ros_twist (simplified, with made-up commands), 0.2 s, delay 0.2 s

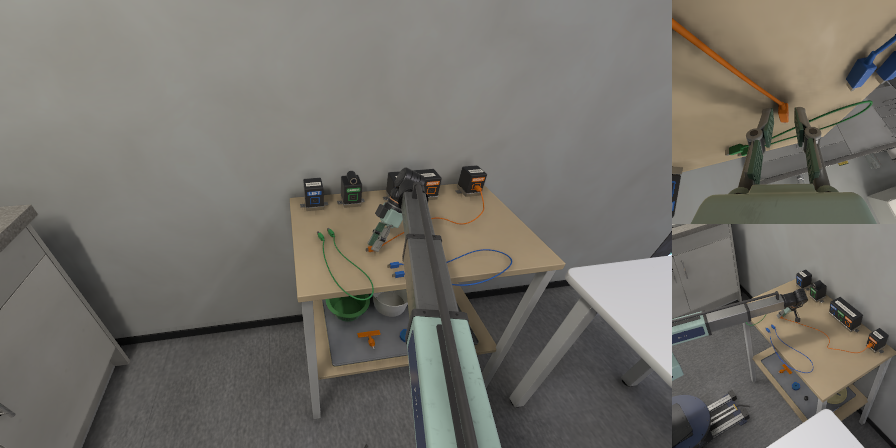R 796 -95 26, -22 48 -85, -97 -5 23, 27. Base. Camera 41 156 709, 78 -13 -61, -16 -99 0

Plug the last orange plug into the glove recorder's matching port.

twist: {linear: {x: 0.000, y: 0.000, z: 0.000}, angular: {x: 0.00, y: 0.00, z: 0.00}}
gripper: {position: 0.003}
cmd_vel: {linear: {x: 0.000, y: 0.000}, angular: {z: 0.00}}
